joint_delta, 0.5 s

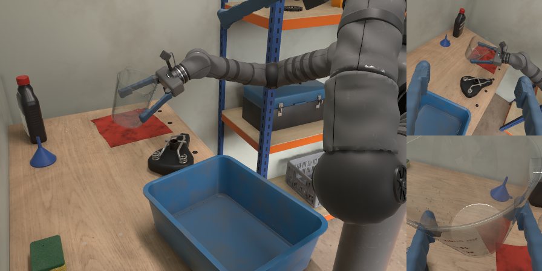R joints 52 41 -45 97 -135 48 -27, 731 -141 178, 75 55 -37, 66 -68 31, 113. L joints 97 52 -27 130 -124 114 14, 404 161 521, 72 -53 -45, -54 -83 12, 124. Camera 419 888 642, 8 -88 -48, -100 -9 0

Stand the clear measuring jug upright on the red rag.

R503516538371498540579491
